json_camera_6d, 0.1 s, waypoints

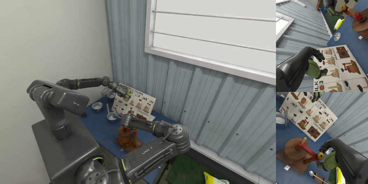R -23 261 913, -1 82 58, 48 -50 72, 35, tips 15 22 125, 24 71 126, 6 72 126, -10 39 62, -22 39 56. L -99 45 1107, 31 49 81, -88 -18 44, 32, tips 15 -23 124, 23 -70 125, 7 -70 126, -10 -40 66, -22 -39 60. Base. Camera 961, 2 -81 -58
{"right": {"position": [-0.023, 0.261, 0.913], "rotation": [-0.877, -0.287, 0.387, 0.481, -0.499, 0.720], "gripper": 0.035, "thumb": [0.015, 0.022, 0.125], "index": [0.024, 0.071, 0.126], "middle": [0.006, 0.072, 0.126], "ring": [-0.010, 0.039, 0.062], "little": [-0.022, 0.039, 0.056]}, "left": {"position": [-0.099, 0.045, 1.107], "rotation": [-0.359, 0.853, -0.378, -0.880, -0.175, 0.441], "gripper": 0.032, "thumb": [0.015, -0.023, 0.124], "index": [0.023, -0.070, 0.125], "middle": [0.007, -0.070, 0.126], "ring": [-0.010, -0.040, 0.066], "little": [-0.022, -0.039, 0.060]}, "base": [0.000, 0.000, 0.000]}

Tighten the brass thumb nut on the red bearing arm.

{"right": {"position": [-0.023, 0.261, 0.914], "rotation": [-0.998, 0.029, -0.061, -0.067, -0.577, 0.814], "gripper": 0.035, "thumb": [0.015, 0.022, 0.125], "index": [0.024, 0.072, 0.126], "middle": [0.006, 0.071, 0.126], "ring": [-0.010, 0.039, 0.066], "little": [-0.021, 0.038, 0.058]}, "left": {"position": [-0.099, 0.045, 1.107], "rotation": [-0.365, 0.850, -0.380, -0.878, -0.179, 0.443], "gripper": 0.033, "thumb": [0.015, -0.022, 0.124], "index": [0.023, -0.070, 0.125], "middle": [0.006, -0.071, 0.125], "ring": [-0.010, -0.041, 0.065], "little": [-0.021, -0.040, 0.059]}, "base": [0.000, 0.000, 0.000]}
